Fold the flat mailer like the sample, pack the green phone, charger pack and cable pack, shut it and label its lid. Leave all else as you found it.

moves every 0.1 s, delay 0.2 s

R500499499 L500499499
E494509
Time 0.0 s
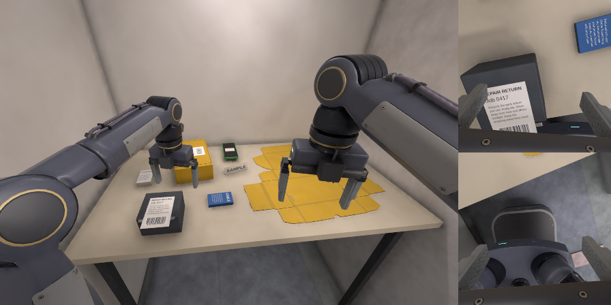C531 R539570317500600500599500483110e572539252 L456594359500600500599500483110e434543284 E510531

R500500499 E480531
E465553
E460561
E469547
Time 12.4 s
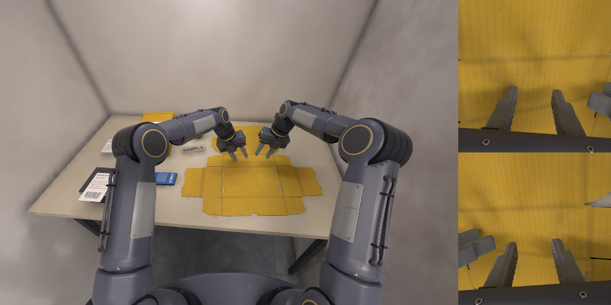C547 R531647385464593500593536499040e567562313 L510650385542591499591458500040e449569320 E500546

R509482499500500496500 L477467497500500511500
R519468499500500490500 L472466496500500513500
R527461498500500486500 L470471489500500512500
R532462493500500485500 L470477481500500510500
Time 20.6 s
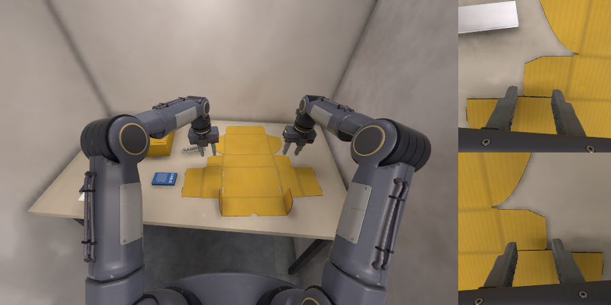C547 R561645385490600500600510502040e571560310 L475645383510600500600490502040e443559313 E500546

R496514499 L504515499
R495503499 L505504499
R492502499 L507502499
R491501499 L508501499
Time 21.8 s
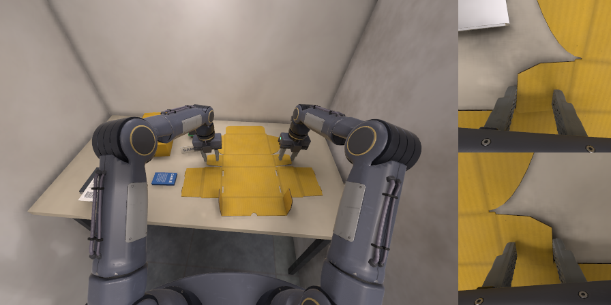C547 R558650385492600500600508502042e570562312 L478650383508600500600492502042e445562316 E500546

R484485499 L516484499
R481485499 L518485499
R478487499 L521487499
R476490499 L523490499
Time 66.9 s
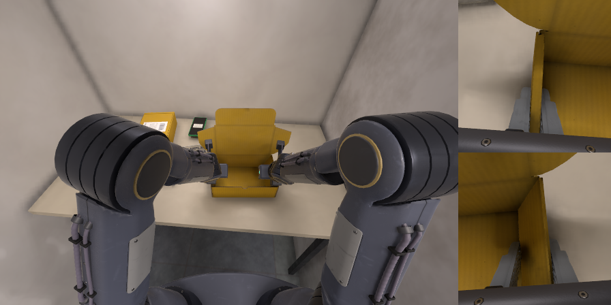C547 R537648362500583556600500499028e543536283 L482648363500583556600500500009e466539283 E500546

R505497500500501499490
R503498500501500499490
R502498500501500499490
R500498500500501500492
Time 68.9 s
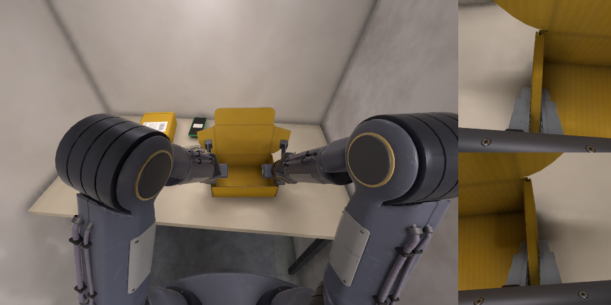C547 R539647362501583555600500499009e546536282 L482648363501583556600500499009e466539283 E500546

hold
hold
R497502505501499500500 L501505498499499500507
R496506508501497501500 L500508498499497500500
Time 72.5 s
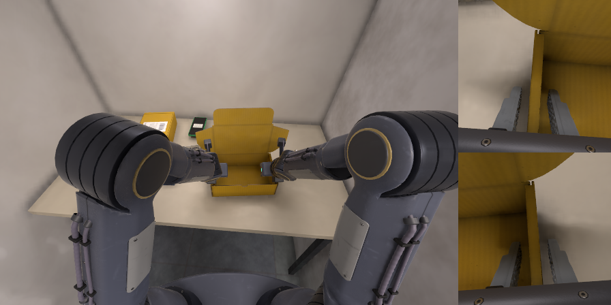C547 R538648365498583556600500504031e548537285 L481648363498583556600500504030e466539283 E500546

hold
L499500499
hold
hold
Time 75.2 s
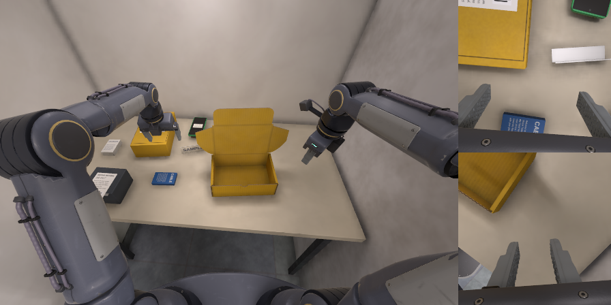C547 R560608347496598517572491568036e575535261 L432623388499597524600500506102e431547298 E500546

hold
hold
hold
hold
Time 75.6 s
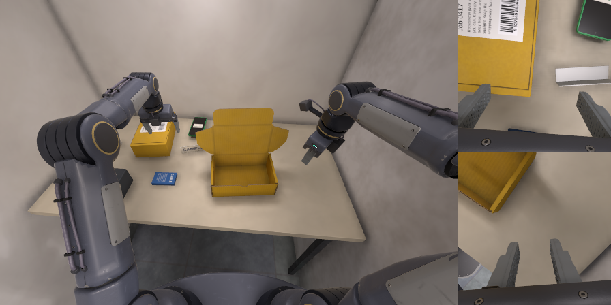C547 R560608347496598517573491568036e575535261 L430623397499598520600500507102e432554307 E500546

hold
R500499499 L500498500
hold
hold
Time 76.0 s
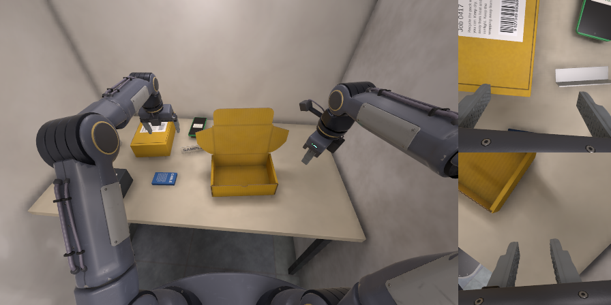C547 R560608347496598517573491568036e575535261 L430623397498598521600500507102e432554307 E500546

hold
B505501494
B517504479
B531506462
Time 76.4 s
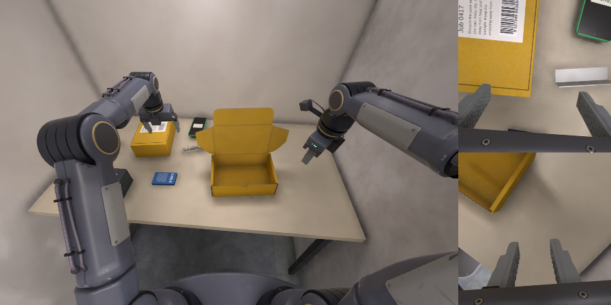C547 R560608347496598517573491568036e575535261 L430623397498598521600500507102e432554307 E500546

B539507452
B538507454
B529506464
B515503481
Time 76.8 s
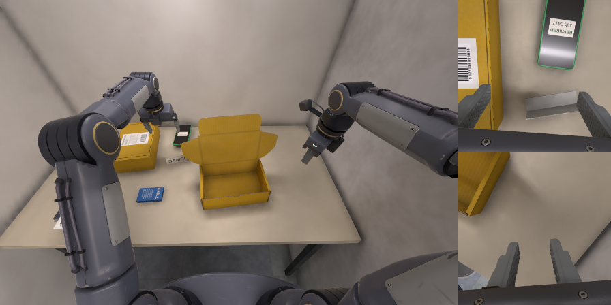C547 R560608347496599517573491568036e575535261 L430623397498598520600500507102e432555304 E500546

hold
L500497496
hold
hold
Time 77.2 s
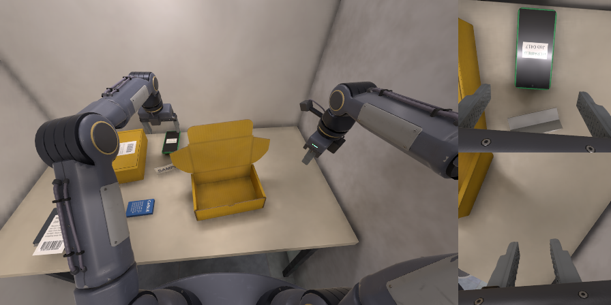C547 R560608347496598517573491568036e575535261 L430622397498598521600500507102e432554307 E500546

hold
hold
hold
L499513510
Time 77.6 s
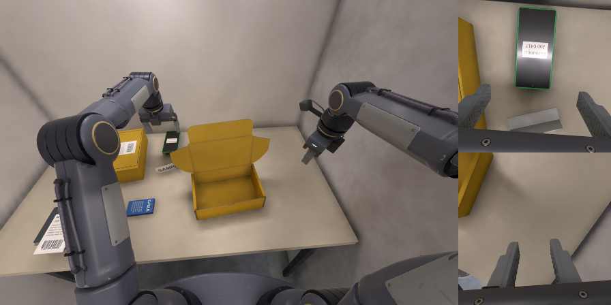C547 R560608347496598517573491568036e575535261 L430623397498598521600500507102e432554307 E500546

L497527522500499500500
L496533526
L497531524500499500486
L498531517
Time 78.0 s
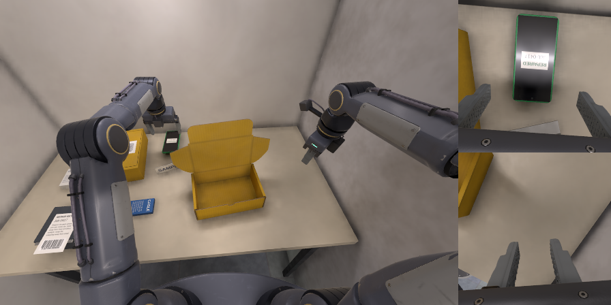C547 R560608347496598517573491568036e575535261 L429631404498598520600500508102e433560312 E500546

L499531511501500500485
L499530505
L500523500
L500513499
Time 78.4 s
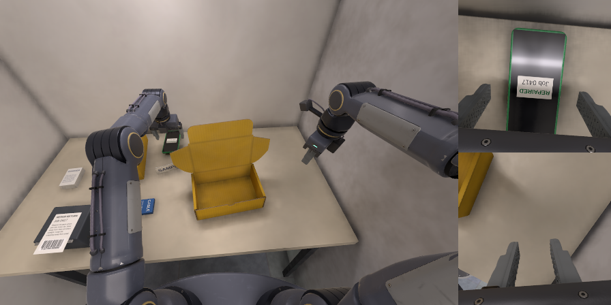C547 R560608347496598517573491568036e575535261 L428645411498598520600500509100e434573321 E500546

L500505499
hold
hold
L500498499500500500479
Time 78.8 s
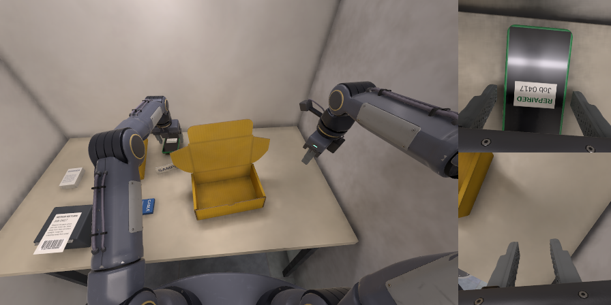C547 R560608347496598517573491568036e575535261 L428650411498598520600500509087e433575322 E500546

hold
hold
hold
hold
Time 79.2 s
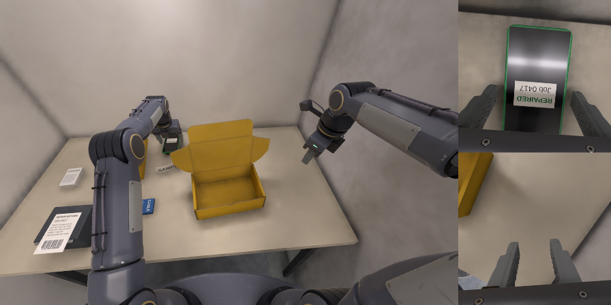C547 R560608347496598517573491568036e575535261 L428650411498598520600500509087e433575322 E500546

hold
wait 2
L501483499
L504466499
L508452497
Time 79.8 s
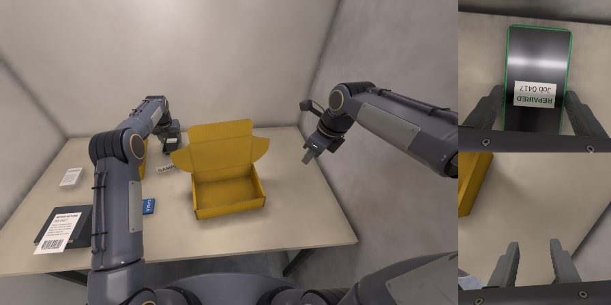C547 R560608347496598517573491568036e575535261 L428650411498598520600500509072e433575322 E500546

L509451491
L504462477500505500500
L500477461500511500500
L495490448500514500500
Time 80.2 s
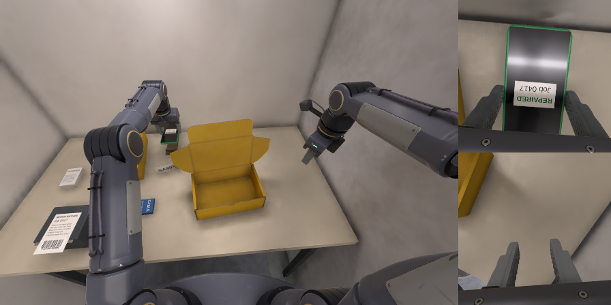C547 R560608347496598517573491568036e575535261 L431633409498598520600500509072e435569319 E500546

L493496440500515500500
L492499438500515500500
L491500438499514500500
L491500438499515500500
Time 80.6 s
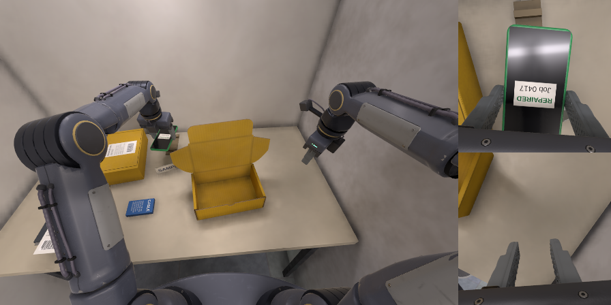C547 R560608347496599517573491568036e575535261 L429627389502598521599500489072e428549300 E500546

L492499438499515500500
L492499438499515500500
L491499437499515500500
L491499438499515500500
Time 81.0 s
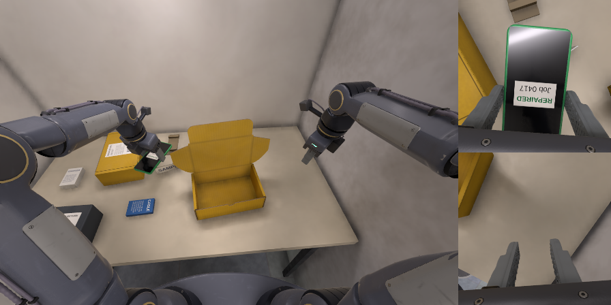C547 R560608347496599517573491568036e575535262 L426627362506598520594501467072e421539278 E500546

L492500439499514500500
L497500444499514499500
L503499450499515499500
L514499463499515500500
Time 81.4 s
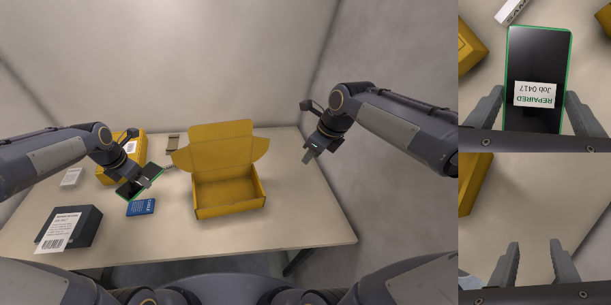C547 R560608347496599517573491568036e575535262 L423627335510598518584501446072e418535254 E500546

L526499476499515500500
L540499492500515500500
L551499504500515500500
L558499512500515500500
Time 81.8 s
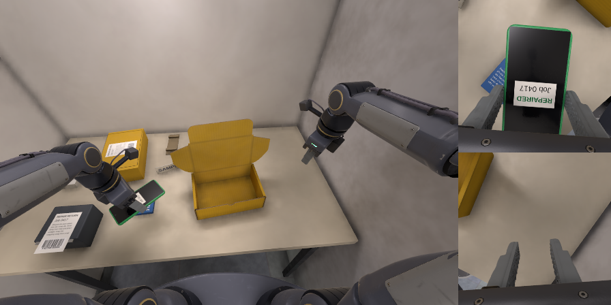C547 R560608348496598517573491568036e575535262 L429627319515598515570500429072e419535240 E500546

L559499514500515500500
L560499515500515499500
L560499515500515499500
L561499515500515499500
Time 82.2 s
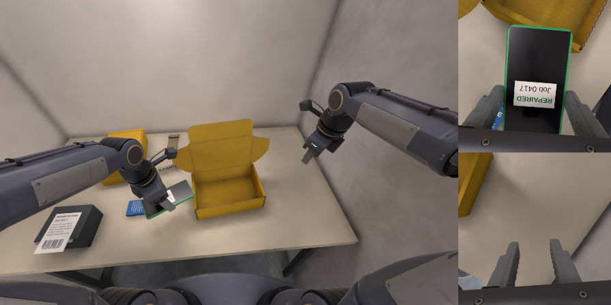C547 R560608348496598517573491568036e575535262 L453627323517598511552501414072e418534251 E500546

L558499515500514499500
L553504515500512499500
L548511517501510500500
L534523517501505500500
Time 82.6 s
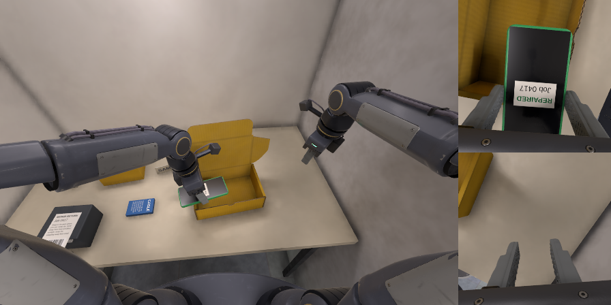C547 R560608348496598517573491568036e575535262 L479627330519598506531500405072e424535270 E500546

L521533515
L508539511500500499500
L500540507
L498534504
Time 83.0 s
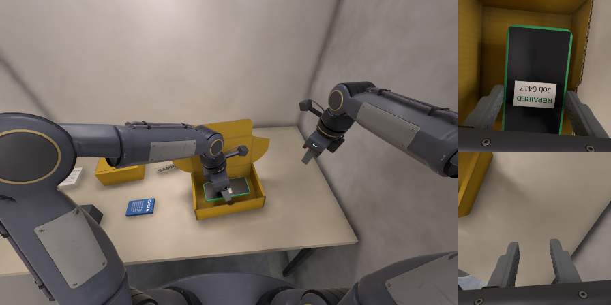C547 R560608347496598517573491568036e575535262 L495637337520598504522500402072e434540288 E500546

L498526501
L498513499
hold
hold
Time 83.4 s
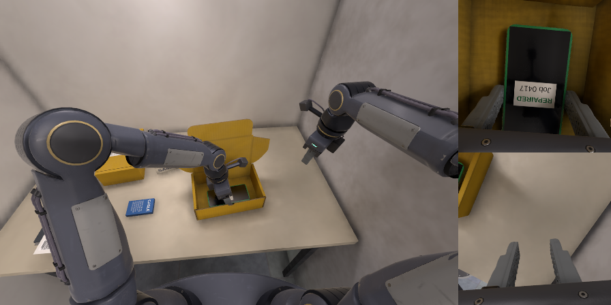C547 R560608347496598517573491568036e575535261 L495652339520598504521500402072e438545297 E500546

hold
L500500500500500500510
hold
hold
hold
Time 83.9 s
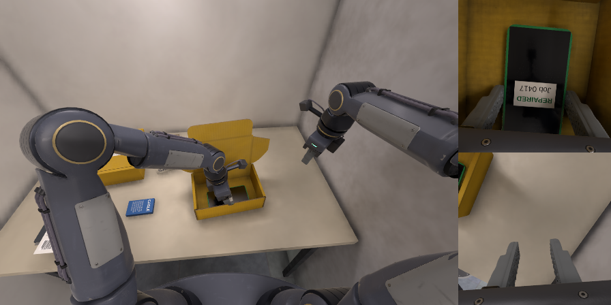C547 R560608347496598517573491568036e575535262 L495653339520598504522500402072e438545297 E500546

L499495499
L499474499
L499452499500500500503
L495445496500499500500
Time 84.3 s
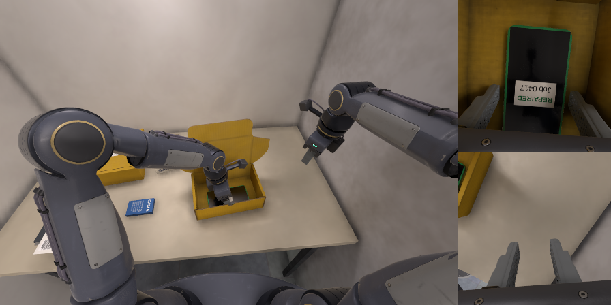C547 R560608347496598517573491568036e575535262 L495652339520598504522500402082e438545297 E500546

L488452493500497500500
L473465486500492501500
L458478479499487502500
L450487476499484502500
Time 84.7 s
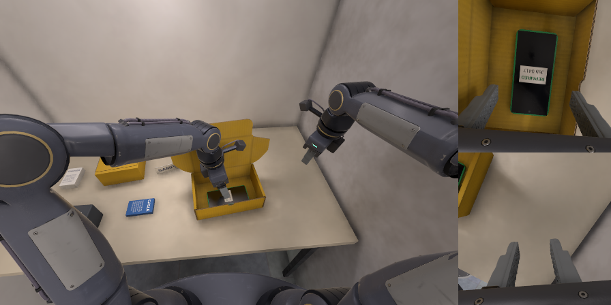C547 R560608347496598517573491568036e575535262 L491630337520598506525500403085e432539285 E500546

L447490477499484502500
L445492482498483502500
L445493489498483502500
L444496497498484502500
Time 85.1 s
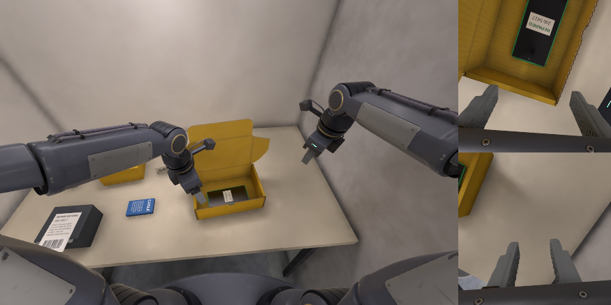C547 R560608348496598517573491568036e575535262 L469624328516598508547500412085e422534265 E500546

L443498504498485502500
L442499508497484502500
L441499510497484502500
L442500511498484501500
